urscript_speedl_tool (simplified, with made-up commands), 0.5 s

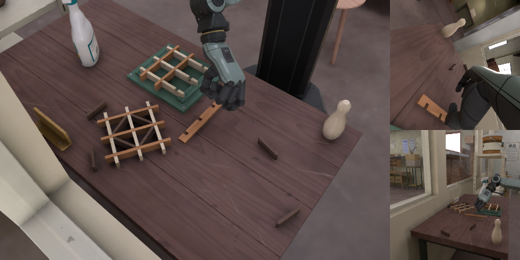R 43 710 609, -33 88 -33, 70 0 -72, 19, tips 22 29 129, 23 83 131, 8 52 89, -13 49 79. Base. Camera 777, -2 80 59, 100 2 0

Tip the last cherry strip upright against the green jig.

speedl(in_tool([-0.002, 0.005, -0.002, -0.06, -0.05, -0.13]), a=5)
rq_move(213)
set_thumb([0.000, 0.000, 0.000])
set_index([0.000, 0.000, 0.000])
set_middle([0.000, 0.000, 0.000])
set_ring([0.000, 0.000, 0.000])
set_base([0.000, 0.000, 0.000])
